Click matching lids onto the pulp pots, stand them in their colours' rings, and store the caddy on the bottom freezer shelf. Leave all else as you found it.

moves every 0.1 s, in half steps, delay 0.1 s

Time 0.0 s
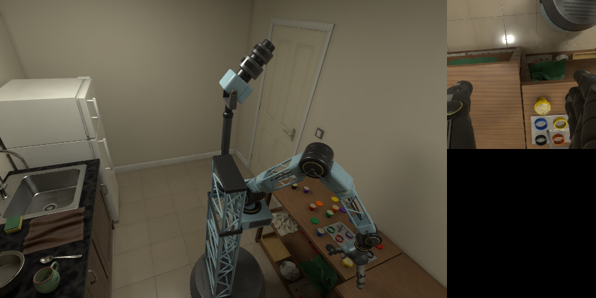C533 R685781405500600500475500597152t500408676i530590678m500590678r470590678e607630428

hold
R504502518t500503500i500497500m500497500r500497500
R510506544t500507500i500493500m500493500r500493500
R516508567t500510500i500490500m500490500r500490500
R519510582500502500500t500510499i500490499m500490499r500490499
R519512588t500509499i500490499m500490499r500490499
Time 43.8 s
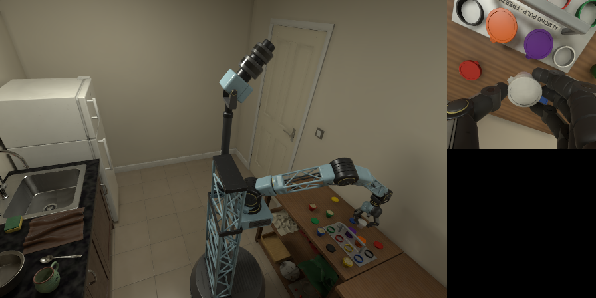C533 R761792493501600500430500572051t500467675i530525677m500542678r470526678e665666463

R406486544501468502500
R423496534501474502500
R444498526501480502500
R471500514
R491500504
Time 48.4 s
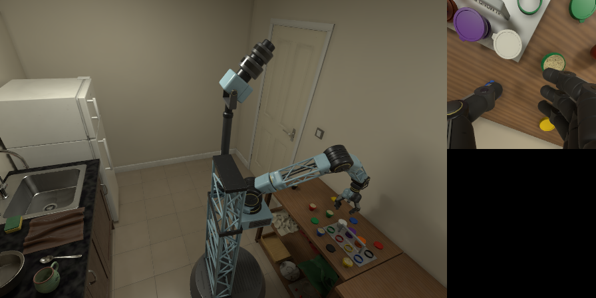C533 R745793523500600500431500572061t500457676i530541678m500542678r470541678e661657475

R533518608500542500500
R533518608500542500500
R533518608501542497500
R532518606501542497500
R532518606500538500500
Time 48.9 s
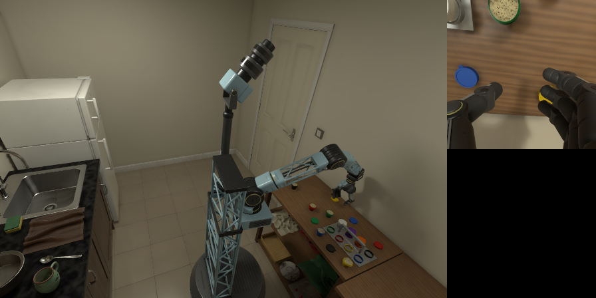C533 R754798552500600500464500593061t500457676i530541678m500541678r470541678e668669498

R530518601500534500500
R526514583501520497500
R517508559
R509504529
hold
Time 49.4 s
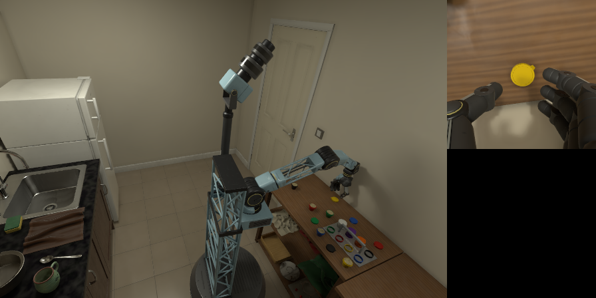C533 R760801573500600500484500599061t500457676i530541678m500542678r470541678e672683516

hold
R499498498500500500500
R500500500
hold
R499504498t500498500i500501500m500501500r500502500
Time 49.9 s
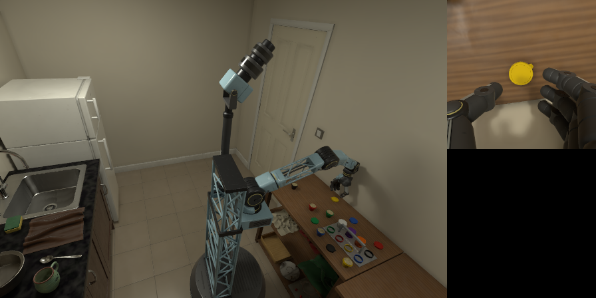C533 R761802574500600500484500599061t500457676i530541678m500541678r470541678e672684517

R499528498t500496500i500504500m500503500r500504500
R498554501
R498564501
R498554501
R497546499
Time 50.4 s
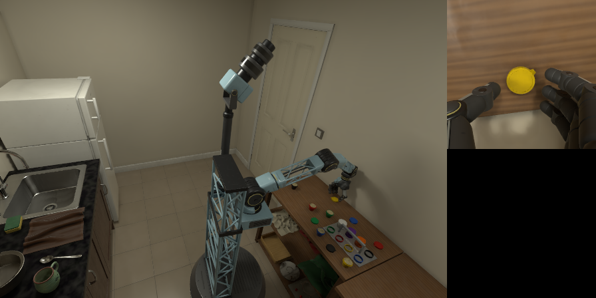C533 R760812573500600500484500599067t500454676i530545678m500544678r470544678e673689518

R500538500
R500522500
hold
Rm500501500
hold
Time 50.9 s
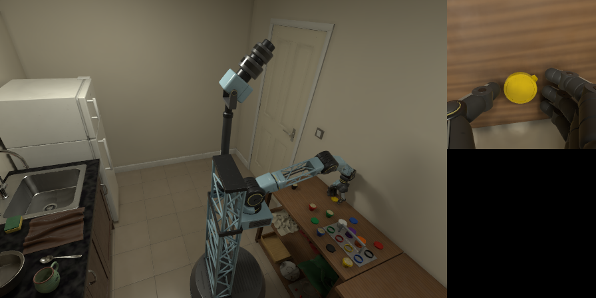C533 R760818574500600500484500599067t500454676i530545678m500544678r470544678e675693519

Rt500502500i500498500m500498500r500498500
R500504500t500505500i500495500m500495500r500495500
R500506500t500509500i500491500m500491500r500491500
R501506497t500510500i500489500m500490500r500490500
Rt500503500i500498500m500499500r500499500
Rt500506499i500497499m500498499r500498499
Rt500506499i500498499m500498499
